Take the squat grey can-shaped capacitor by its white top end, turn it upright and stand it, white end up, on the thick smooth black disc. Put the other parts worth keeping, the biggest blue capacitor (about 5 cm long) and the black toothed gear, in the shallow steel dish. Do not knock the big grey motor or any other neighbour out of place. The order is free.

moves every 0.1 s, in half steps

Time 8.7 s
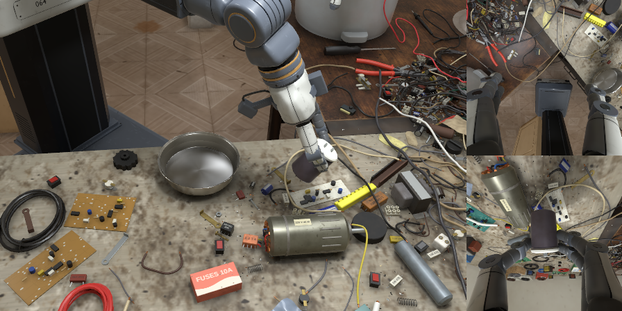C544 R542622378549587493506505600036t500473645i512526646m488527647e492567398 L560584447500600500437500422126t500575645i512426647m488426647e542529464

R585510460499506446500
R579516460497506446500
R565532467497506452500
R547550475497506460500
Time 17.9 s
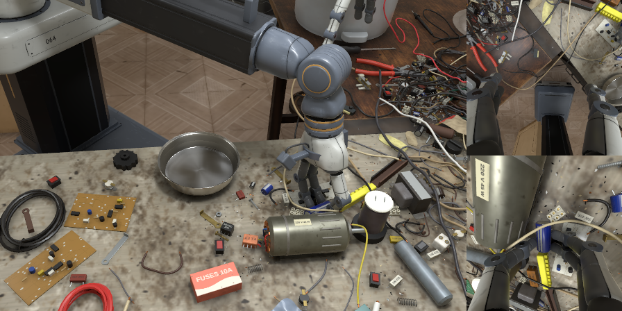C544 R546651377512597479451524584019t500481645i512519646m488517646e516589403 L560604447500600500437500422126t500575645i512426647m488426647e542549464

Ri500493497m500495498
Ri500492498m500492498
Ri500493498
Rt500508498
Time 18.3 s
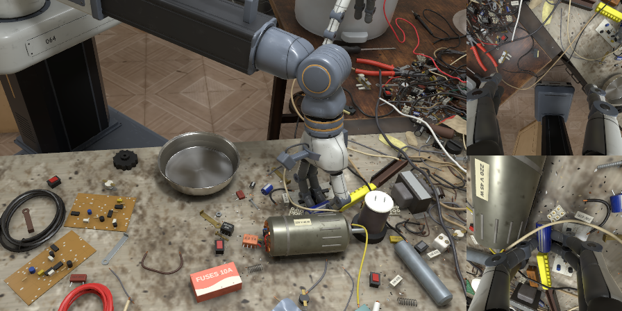C544 R546651377512597479451524584017t500483644i512517646m488516646e516589403 L560604447500600500437500422126t500575645i512426647m488426647e542549464

Rt500505499i500496499m500496499
hold
hold
Rt500506498i500495499m500495498
Rt500504499i500497499m500497499
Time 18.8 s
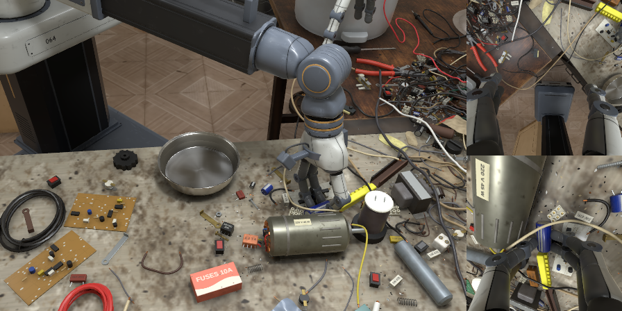C544 R546651377512597479451524584018t500482645i512517646m488516646e516589403 L560604447500600500437500422126t500575645i512426647m488426647e542549464

Rt500501500i500499500m500499500
Rt500499500i500502500m500501500
Rt500498500i500503500m500503500
Rm500502500
hold
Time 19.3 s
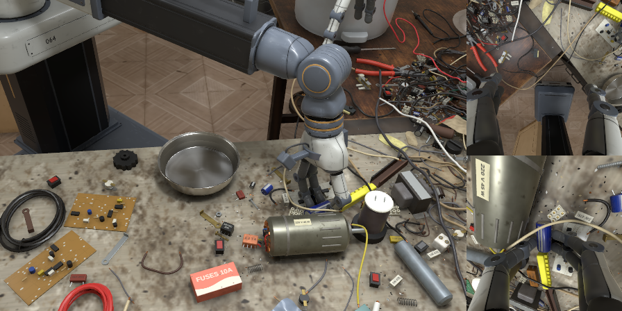C544 R546651377512597479451524584022t500480645i512520646m488518646e516589403 L560604447500600500437500422126t500575645i512426647m488426647e542549464

R498500500500502500500t500499500i500500499
R496502500500504500500i500499500m500502500
R496504500500506500500t500504501i500496501m500497501
Rt500504500i500497501
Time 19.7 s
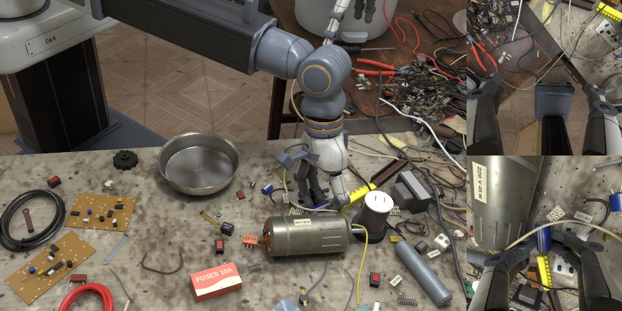C544 R546651377512597479454524585020t500480646i512519647m488517646e516590403 L560604447500600500437500422126t500575645i512426647m488426647e542549464

Rt500499500i500496500m500502501
Rt500502499i500499500m500501500
Rt500506498i500496499m500497499
Rt500511497i500494498m500495499
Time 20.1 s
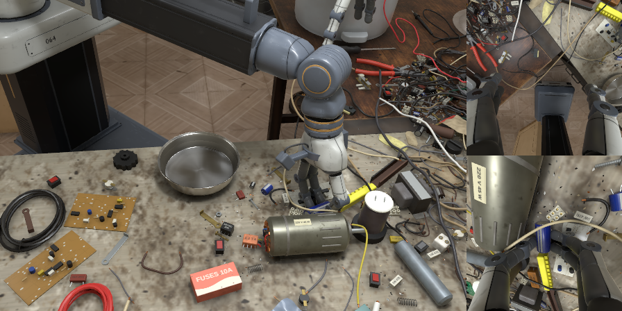C544 R546651377512597479454524585019t500480646i512517647m488516646e516590403 L560604447500600500437500422126t500575645i512426647m488426647e542549464

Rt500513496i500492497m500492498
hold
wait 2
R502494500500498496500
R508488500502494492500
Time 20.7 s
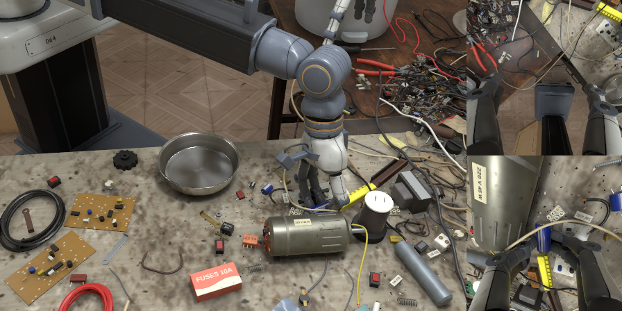C544 R546651377512597479454524585018t500482645i512517647m488516646e516590403 L560604447500600500437500422126t500575645i512426647m488426647e542549464

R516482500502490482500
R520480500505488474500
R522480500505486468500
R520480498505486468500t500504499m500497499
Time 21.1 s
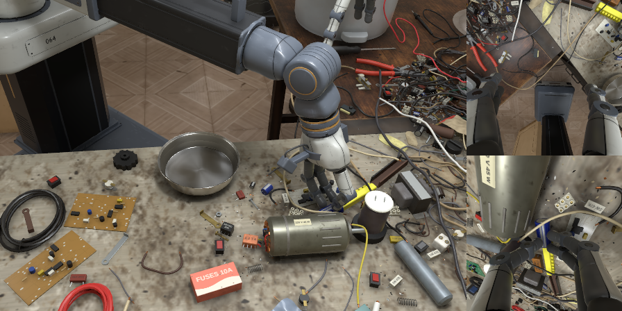C544 R550648377529594484451529582003t500491642i512511644m488510645e511588401 L560604447500600500437500422126t500575645i512426647m488426647e542549464

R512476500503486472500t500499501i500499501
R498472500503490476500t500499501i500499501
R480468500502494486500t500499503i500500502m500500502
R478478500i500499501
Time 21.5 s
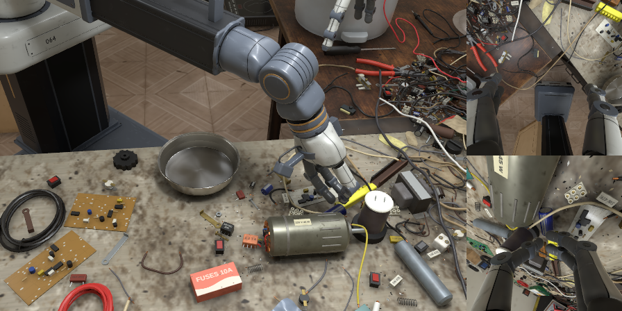C544 R551643377545589488450535579002t500491644i512510645m488510645e503587399 L560604447500600500437500422126t500575645i512426647m488426647e542549464

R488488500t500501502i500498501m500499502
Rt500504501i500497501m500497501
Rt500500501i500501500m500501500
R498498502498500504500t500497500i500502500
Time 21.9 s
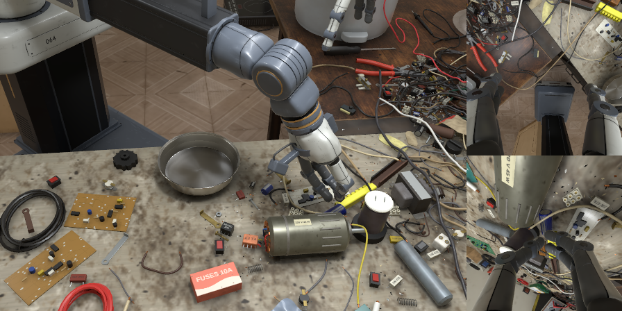C544 R550642377545589489450535579000t500492646i512508647m488508647e501586399 L560604447500600500437500422126t500575645i512426647m488426647e542549464

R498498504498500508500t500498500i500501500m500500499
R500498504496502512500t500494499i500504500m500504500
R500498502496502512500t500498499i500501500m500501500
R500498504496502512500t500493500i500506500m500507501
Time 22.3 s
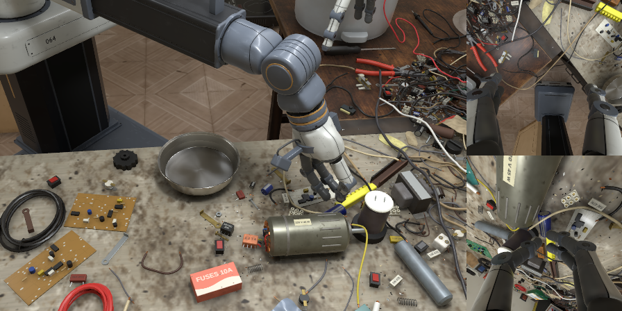C544 R549642377539591486449534579007t500487645i512511646m488511646e505585400 L560604447500600500437500422126t500575645i512426647m488426647e542549464

R498498506496502512500t500498500i500502500m500502500
R500498506496500514500t500493500i500507500m500507500
R500498504496500514500t500499500i500502500m500502500
R500498502496502512500t500493500i500507500m500507500
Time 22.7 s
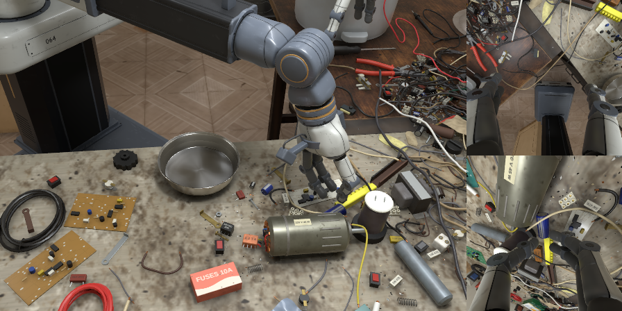C544 R549643378530594483446531578017t500482645i512516646m488516646e509584402 L560604447500600500437500422126t500575645i512426647m488426647e542549464

R500498504498502512500t500498500i500502500m500502500
R500498504498502512500t500493500i500507500m500507500
R500498504496500512500
hold
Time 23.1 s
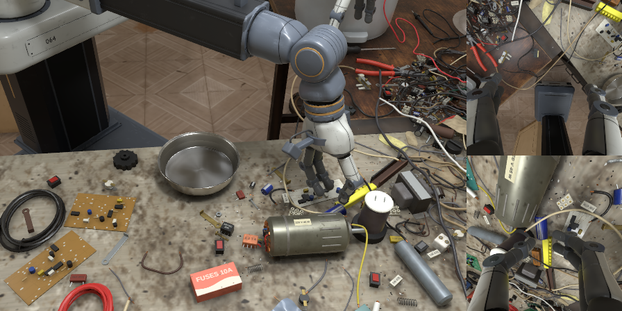C544 R549643379522596481444528578028t500477645i512522646m488522647e514583403 L560604447500600500437500422126t500575645i512426647m488426647e542549464

hold
hold
hold
R502508500500502500500
R504520498
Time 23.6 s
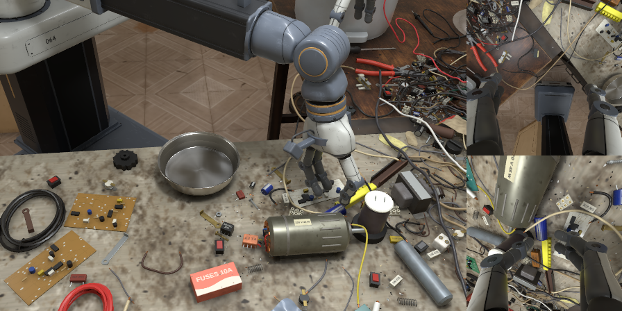C544 R549644379521596480444528578032t500475645i512524646m488524647e514584403 L560604447500600500437500422126t500575645i512426647m488426647e542549464

R504526496500502502500
R504524496
R502520496
R502514498t500503500i500497500m500497500
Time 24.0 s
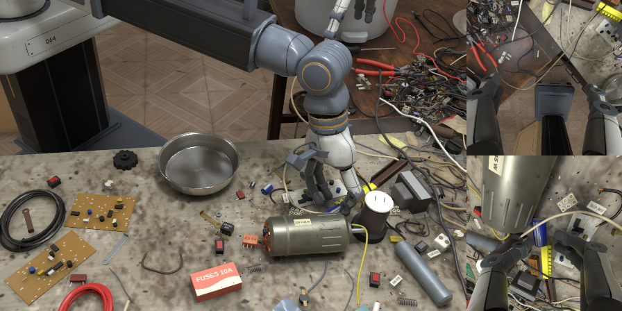C544 R550650378520596480445528579032t500475645i512524646m488524647e516588403 L560604447500600500437500422126t500575645i512426647m488426647e542549464

R498508498500498500500t500503499i500498499m500498499
R494504500t500503500i500497500m500497500
R486500502506496498500i500499500
R478498504514496496500t500505499i500497499m500496499
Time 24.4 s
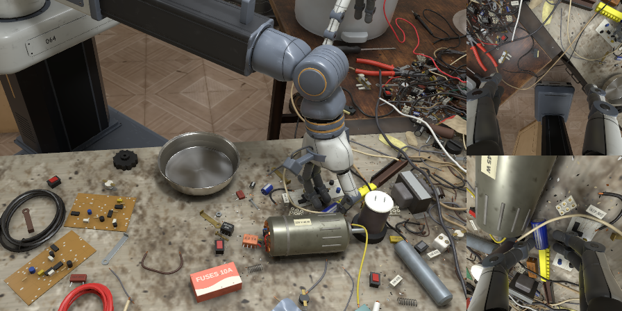C544 R549651378521596483443526578026t500478645i512521646m488521646e515589402 L560604447500600500437500422126t500575645i512426647m488426647e542549464

R474498505524494499500i500497499m500497499
R476498505528496499500t500505498i500496499m500496499
R486498504520498498500t500503499
R494498502
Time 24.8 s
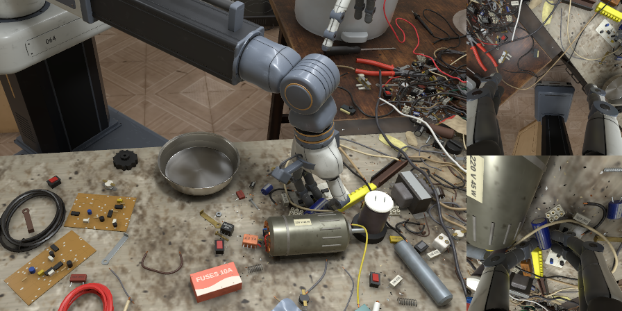C544 R545651379522598498442515580019t500482644i512518645m488518646e511589394 L560604447500600500437500422126t500575645i512426647m488426647e542549464

hold
Rt500502500i500499500m500498500
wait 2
Rt500501500m500499500
Rt500500499m500500499
R498500500494492504500t500499500i500502500m500501500
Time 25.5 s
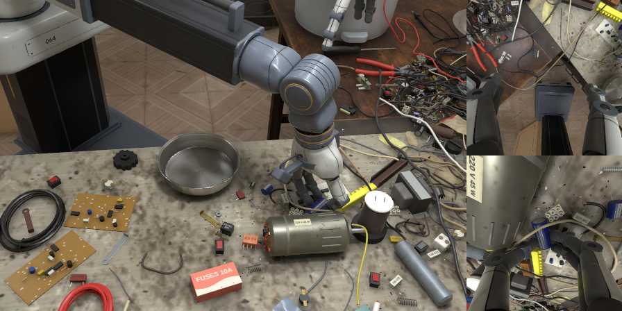C544 R545651379522598498442515580018t500482644i512517645m488518646e511589394 L560604447500600500437500422126t500575645i512426647m488426647e542549464

R494502496486480508500
R492502494484476510500
R494506494490484508500
R496506498496492504500t500497501i500498501m500503501
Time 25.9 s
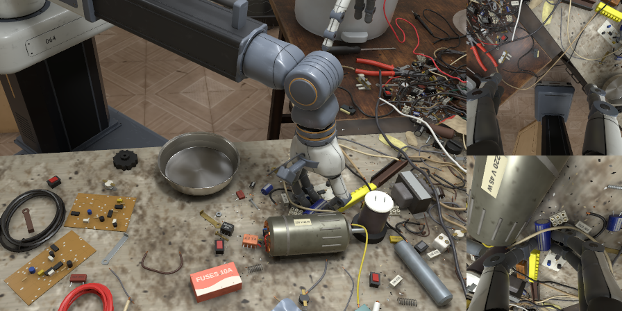C544 R544651378518598493431518570019t500481644i512518645m488517645e512589396 L560604447500600500437500422126t500575645i512426647m488426647e542549464

hold
hold
Ri500496501
hold
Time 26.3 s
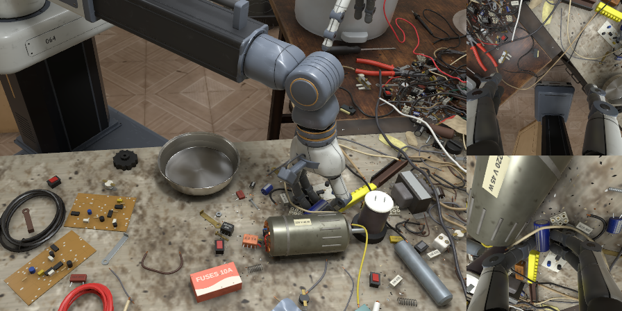C544 R544651378517598492430518569021t500478645i512517646m488516645e512589396 L560604447500600500437500422126t500575645i512426647m488426647e542549464

Ri500501500
Rt500504499i500498499m500501501
Rt500508497i500495497m500498500
Rt500510497i500492497m500496500
